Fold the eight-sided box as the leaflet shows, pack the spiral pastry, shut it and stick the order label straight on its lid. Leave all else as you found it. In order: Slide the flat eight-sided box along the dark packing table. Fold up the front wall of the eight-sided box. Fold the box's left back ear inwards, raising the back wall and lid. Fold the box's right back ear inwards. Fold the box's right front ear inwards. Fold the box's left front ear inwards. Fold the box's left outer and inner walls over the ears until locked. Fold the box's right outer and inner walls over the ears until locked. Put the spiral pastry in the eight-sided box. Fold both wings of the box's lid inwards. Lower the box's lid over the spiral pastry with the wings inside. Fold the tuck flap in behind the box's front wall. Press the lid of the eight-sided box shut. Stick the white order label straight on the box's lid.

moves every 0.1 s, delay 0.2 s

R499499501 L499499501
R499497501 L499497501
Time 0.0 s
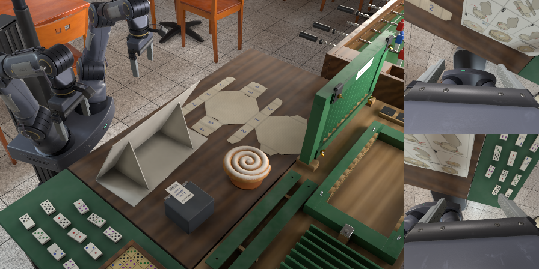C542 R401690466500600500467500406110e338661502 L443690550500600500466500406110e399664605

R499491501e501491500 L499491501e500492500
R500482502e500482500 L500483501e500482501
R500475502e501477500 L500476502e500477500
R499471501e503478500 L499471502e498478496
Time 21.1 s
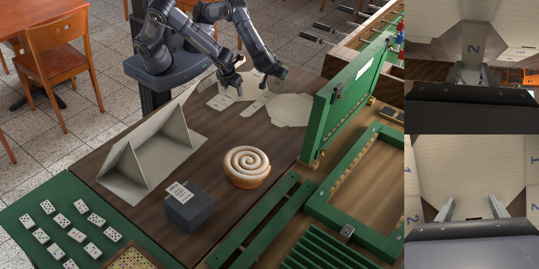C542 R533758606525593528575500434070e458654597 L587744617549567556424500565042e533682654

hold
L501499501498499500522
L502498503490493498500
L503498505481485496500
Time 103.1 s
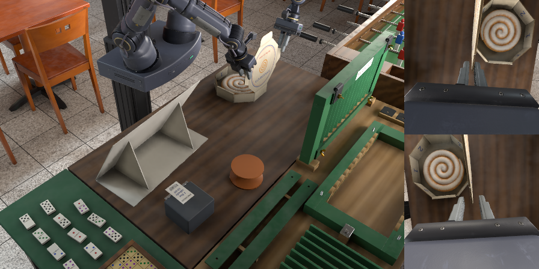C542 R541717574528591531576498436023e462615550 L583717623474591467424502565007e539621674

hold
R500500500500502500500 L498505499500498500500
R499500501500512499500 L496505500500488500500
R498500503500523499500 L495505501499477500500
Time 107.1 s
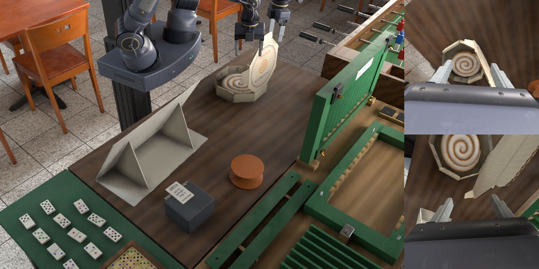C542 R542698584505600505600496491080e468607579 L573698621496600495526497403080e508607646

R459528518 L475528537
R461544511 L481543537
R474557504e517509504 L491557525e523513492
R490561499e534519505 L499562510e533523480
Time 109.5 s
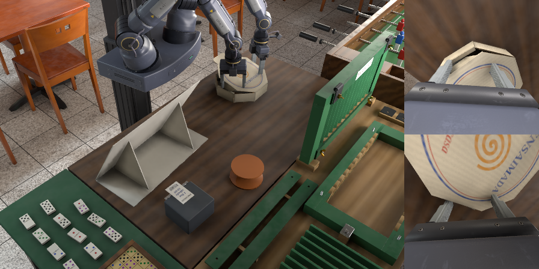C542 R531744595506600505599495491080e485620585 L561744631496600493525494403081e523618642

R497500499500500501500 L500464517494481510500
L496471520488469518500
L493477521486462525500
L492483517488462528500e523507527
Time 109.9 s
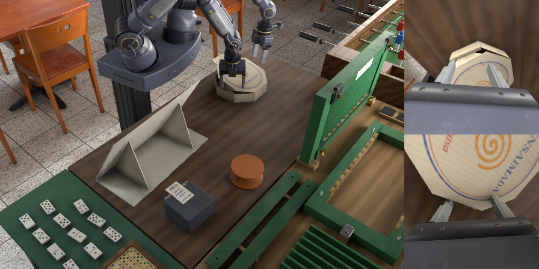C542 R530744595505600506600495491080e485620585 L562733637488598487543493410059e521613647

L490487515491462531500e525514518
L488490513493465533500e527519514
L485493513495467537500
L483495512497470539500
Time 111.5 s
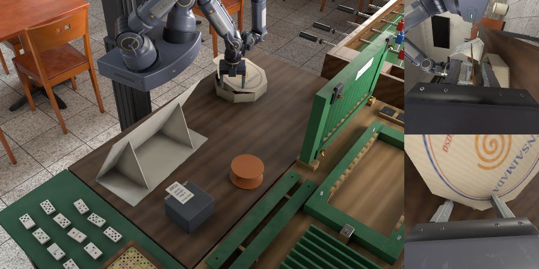C542 R530744595505600506600496491080e485619584 L532734652436499423494600504044e559658682

L498500499
L493501492500501499500
L488501485499501498480
L484500482
L484500482500500499465
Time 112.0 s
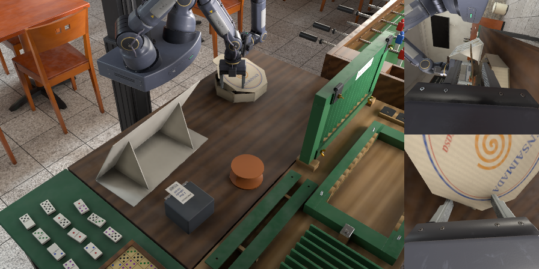C542 R530744595505600505600496491080e485619584 L531734651436500423495600504044e559658681

L486499485501500501500
L491499490502500503500
L494499495502500502500
hold
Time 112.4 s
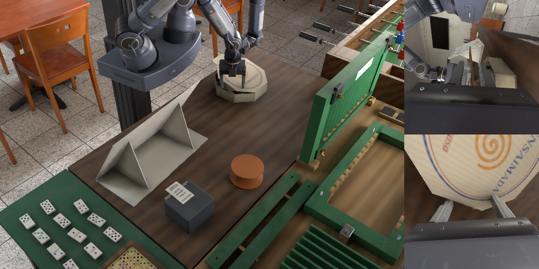C542 R530744595505600506600496491080e485619584 L525734643435500424495600504025e559657677

hold
L499499500500500500492
hold
hold
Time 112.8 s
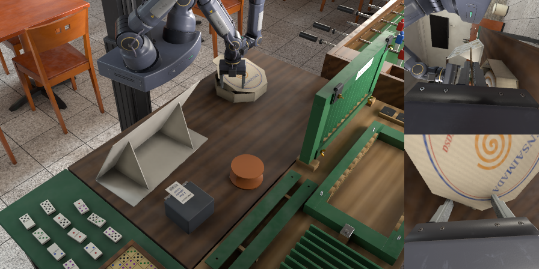C542 R530744595505600506600496491080e485620584 L524734642435500424494600505008e558657676

hold
hold
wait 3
L499499499
hold
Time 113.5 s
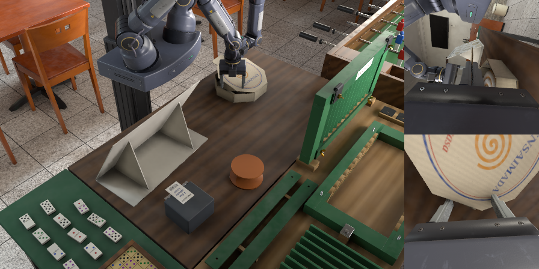C542 R530744595505600505600496491080e485619584 L524734642435500424493600506002e558657676

hold
R496489498 L499501498487500485500
R495477496 L500503498474500470500
R496469497 L500505498467500461500
R500470502 L501507498464500457500
R509478520498500501500 L503507497462500456500
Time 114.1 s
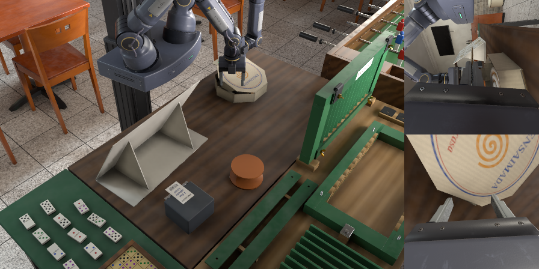C542 R529738593505600505600496491080e482617584 L524735642435500424521596483002e559657680

R518487537497500503500e508504534 L505506496462500456500
R522497544496500503500 L505504495464500458500
R522503540497501503500 L505503495465500459500
R512509524 L503502496475500471500
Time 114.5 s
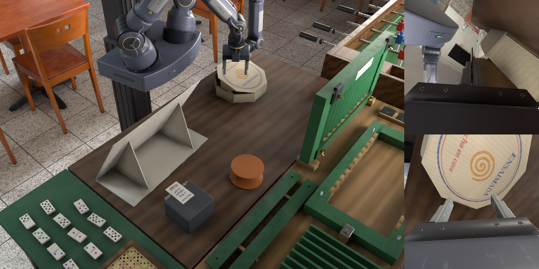C542 R534730604502600503600498491080e479614590 L526738640435500424568546442002e558660690

R502514511 L501503497484500482500
R496515503500500500500 L499505499492500491500
R496514501 L498507500496500496500
R497512501 L498508501
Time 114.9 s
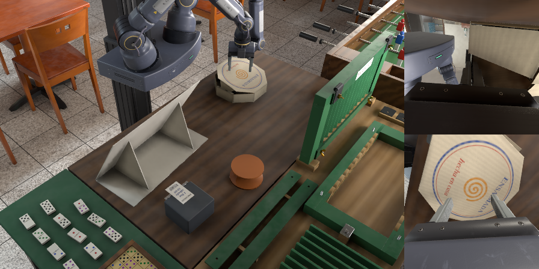C542 R539735613500600500600500490080e485619599 L527740639435500424576498435002e558662697

R497511501 L498507501
R497508501 L498506501
R497506500 L498504500501500501500
hold
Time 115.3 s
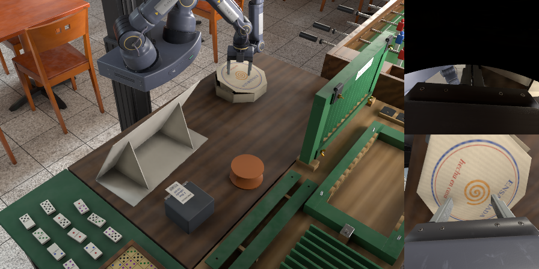C542 R538740613500600500600500490080e488622601 L527743639435500424576496435002e558666698

hold
hold
L499499500500500500500
hold
hold
R499498499
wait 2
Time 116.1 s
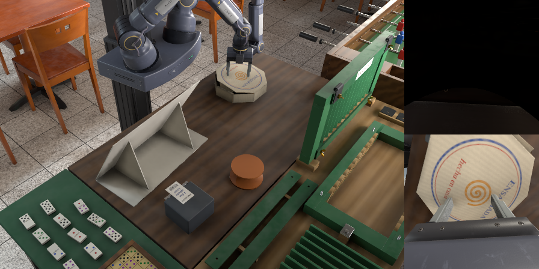C542 R538741613500600500600500490080e488623601 L527744639435500424576497435002e558667697

hold
R498501500 L499499500500500500511
hold
R499501500 L502499503
L506499508
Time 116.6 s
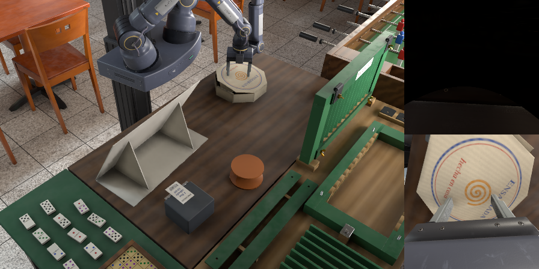C542 R537741613500600500600500490080e488623601 L527744640435500424576498435002e558667697

R499500500 L512500516
R499500500500500499500 L518499523
R499501500 L524498529
R499502500 L526494532500500500533
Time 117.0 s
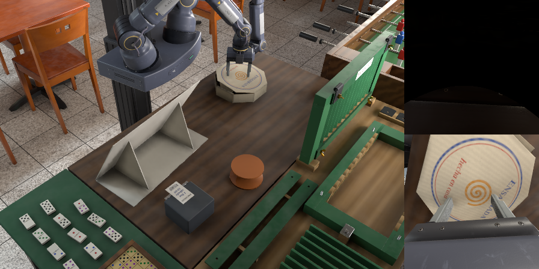C542 R537741613499600500600501491080e488623601 L531744644435500424576498435013e558667699

R499505500 L523485528
R498508500 L518477522e496485505
R498510500 L512477515
R498510500 L508482510
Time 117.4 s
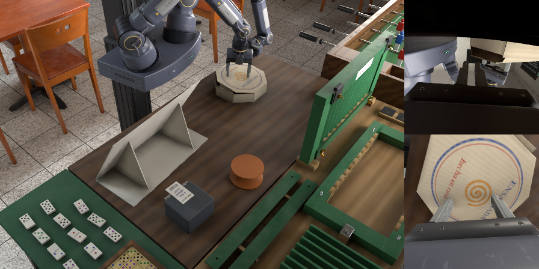C542 R537742613500600500600500491080e489623601 L540741655435500424576498435013e557666704

R499508500 L503490505
R499506500
R499504500
R499500500500500500476
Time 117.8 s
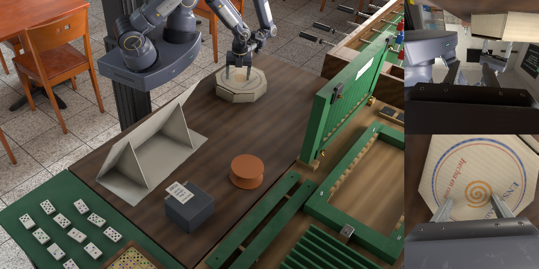C542 R537746614500600500600500490080e490625601 L544734660435500424576498435046e555660705

R499483499 L499499500
R498462498
R497444494500500499500
R494437488499501499500e466466491 L498497499500500500472
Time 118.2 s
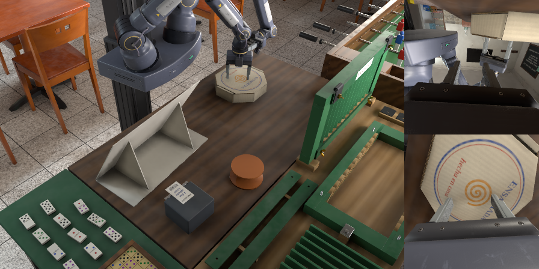C542 R537743613500600500600500490080e490625601 L545734660435500424576498435046e555660705

R491437481499502499500e464468489 L499487499
R490438475499503499500 L500478496501501498500
R488442468499504499500 L506484477507504491500
R486446464498504499500 L514497456513507484500
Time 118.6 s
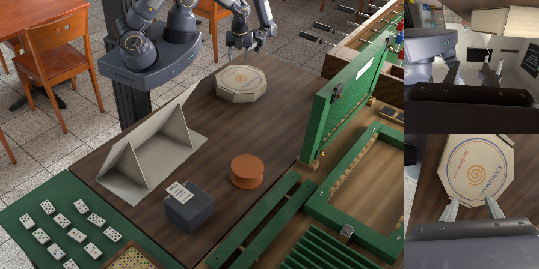C542 R535717608502600499599498489056e476611596 L545731660435500424576498435046e555658705

R484447458498505499500 L519503445517510479500
R483452455498505498500 L519506445518512478500
R481458450498506498500 L519512447519514478500
R480467445498507498500 L518517451519515479500
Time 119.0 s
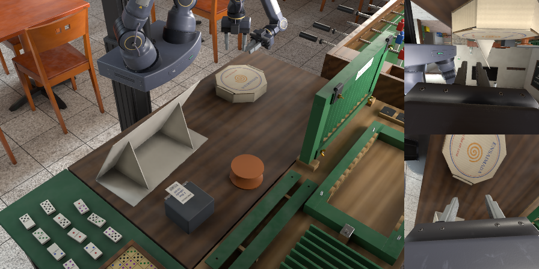C542 R530695592503600497598496482056e460601587 L551729643430529434567494426018e554646693

R479481441498507497500e472495483 L515518462515513484500
R477491437497507497500 L511515472512511488500
R476498437497507497500 L505509486507506494500
R477499436497508496500
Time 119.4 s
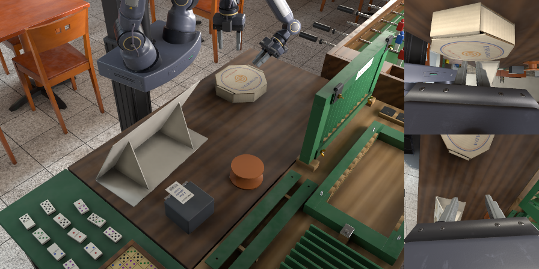C542 R522683569507600494596492473056e445597579 L558736625431560460550498413018e552641672

R477500437498508496500
R477499437498507497500
R477499437498507497500
R477499436498508496500
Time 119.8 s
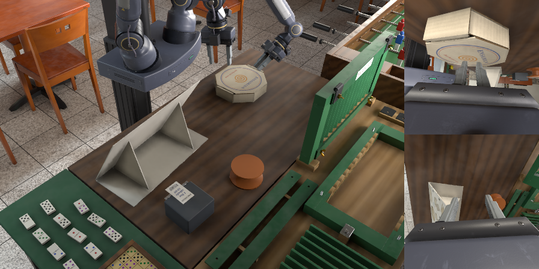C542 R512683542511599490592486463056e436597571 L559738622432564465546500411018e552641666

R477499438498507496500
R477499437498507496500e505504490
R477499436498507496500
R478499437498507496500
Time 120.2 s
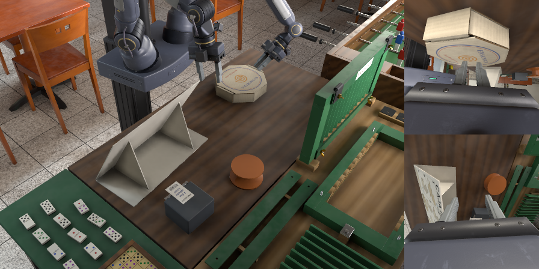C542 R504683518515598487587481455056e433598566 L559738622432564465546500411018e552641666

R477501438498508496500
R477504437498508496500
R478511439498507496500
R479517441498507496500
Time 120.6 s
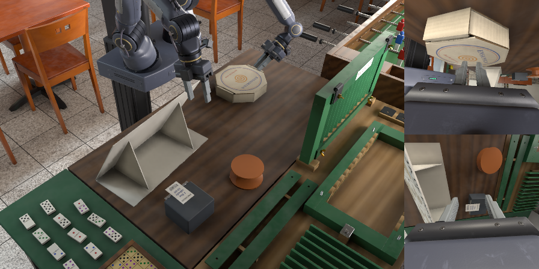C542 R494683488519597483580474445056e437601560 L559738622432564465546500411018e552641666

R478524441498507495500
R480531444498506495500
R482539452499505496500
R485547460499505497500
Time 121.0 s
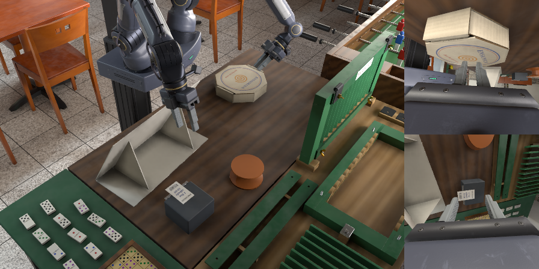C542 R485692463523595479572469438056e443610546 L559738622432564465546500411018e552641666

R486554476e508530473
R486559491
R487554501
R490540504
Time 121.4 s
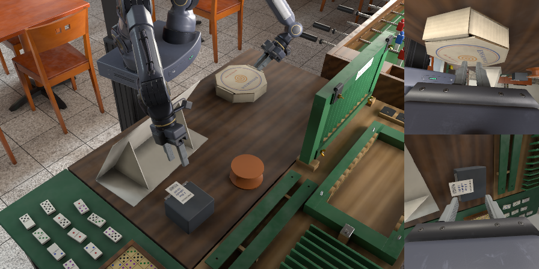C542 R478713448525594477568466435056e445623532 L559738622432564465546500411018e552641666

R494521504
R498507503
R500499501
hold
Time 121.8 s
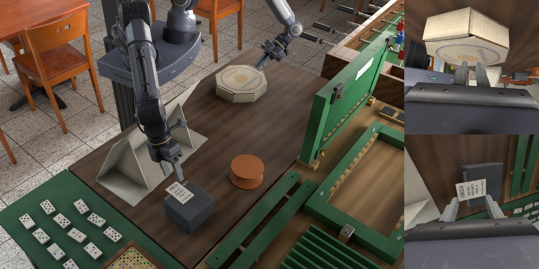C542 R475727449525594477568466435056e445629527 L559738622432564465546500411018e552641666

hold
hold
R500499502
R501498502 L500500502
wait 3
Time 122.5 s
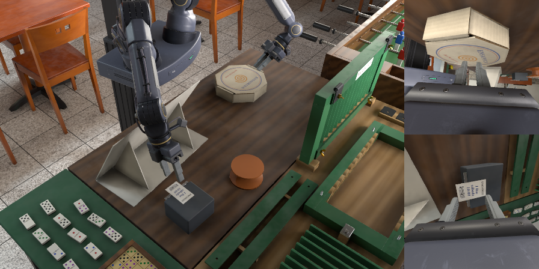C542 R475727449525594477568466435056e445629527 L559738622432564465546500411018e552641666

R497514502
R496529502
R499534500
R504527497
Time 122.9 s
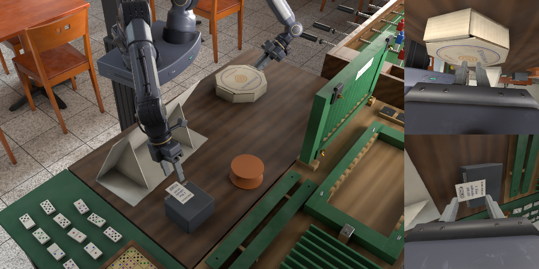C542 R475729449525594476568466435056e445630526 L559738622432564465546500411018e552641666

R505517497
R503509498
R502502498
R502498498
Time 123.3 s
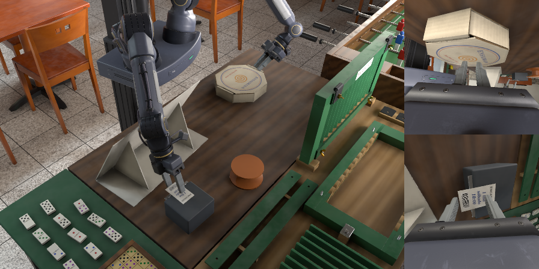C542 R476741448525594477568466435056e446637522 L559738622432564465546500411018e552641666

R502493499
R501489499
R504486497
R505487496
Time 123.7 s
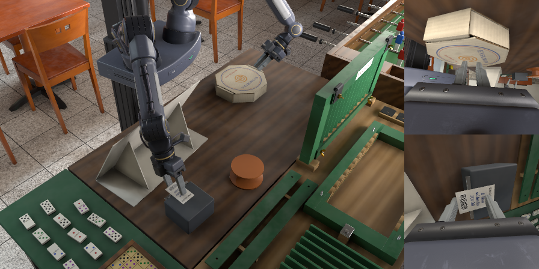C542 R477742447525594477568466435056e447638522 L559738622432564465546500411018e552641666

R504491498
hold
hold
hold
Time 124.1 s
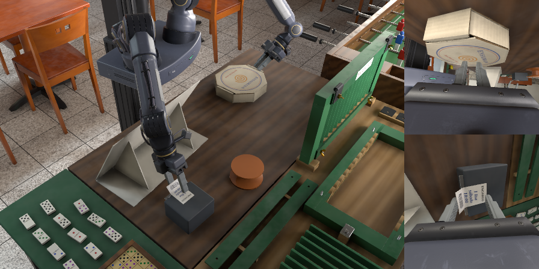C542 R478737445525594477568466435056e447637523 L559738622432564465546500411018e552641666

hold
hold
R499499501500500500473
hold
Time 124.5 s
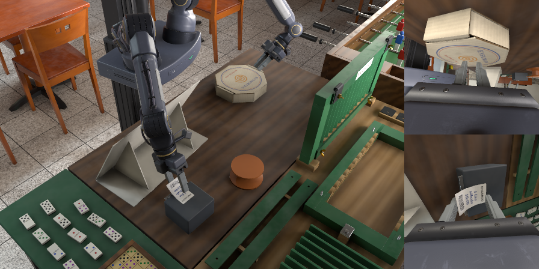C542 R478736445525594477568466435056e447637523 L559738622432564465546500411018e552641666

hold
hold
hold
hold
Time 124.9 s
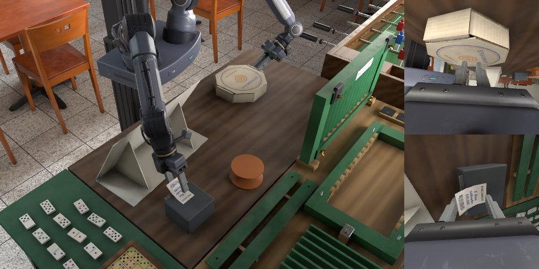C542 R478736445525594477568466435056e447637523 L559738622432564465546500411018e552641666

hold
hold
hold
hold
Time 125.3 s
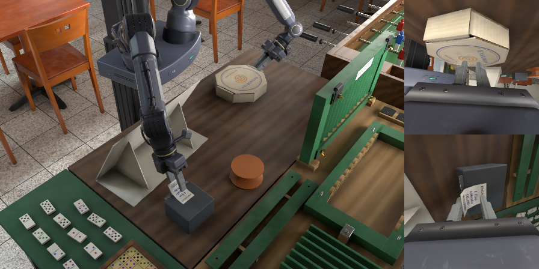C542 R478737445525594477568466435029e447637523 L559738622432564465546500411018e552641666

hold
R495498504
R490497509500500500471e498492504
R490497509e498492504
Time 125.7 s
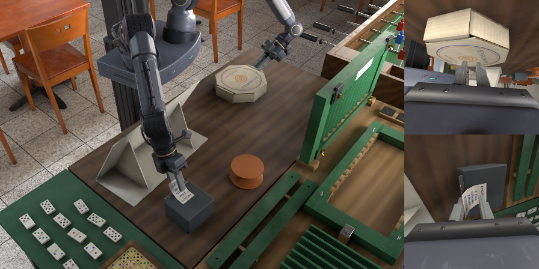C542 R478737446525594477568466435029e447637523 L559738622432564465546500411018e552641666

Re500497502
hold
R499499501
hold
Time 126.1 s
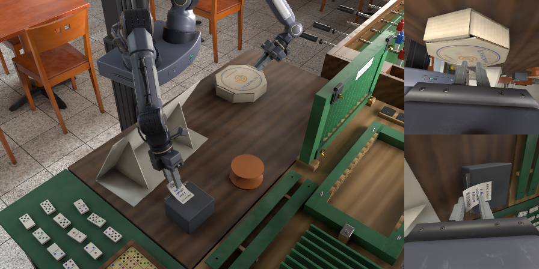C542 R475736448525594477568466435021e446634524 L559738622432564465546500411018e552641666

hold
R500495500
R502490499
R504485497
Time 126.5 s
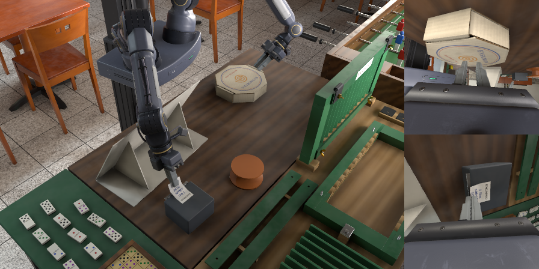C542 R475736448525594477568466435000e446634524 L559738622432564465546500411018e552641666

R505481496
R507479494
R507479494
R506478495
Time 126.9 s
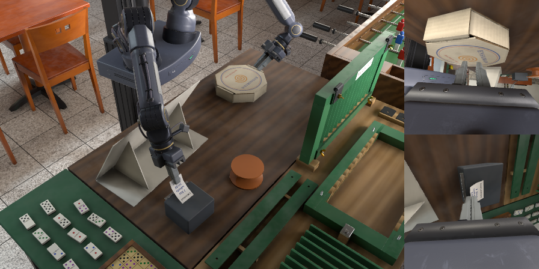C542 R477730446525594477568466435000e446633525 L559738622432564465546500411018e552641666

R504476496
R502482498
R501492500
R500498501
